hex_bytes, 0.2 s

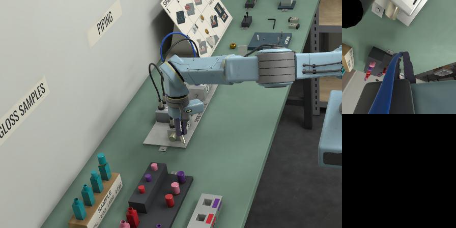R -124 1009 1430, -8 98 -19, 90 15 41, 8. Base. Camera 1901, -8 55 83, 99 15 0

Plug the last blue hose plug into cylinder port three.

8C0882744821930686FFF800800800
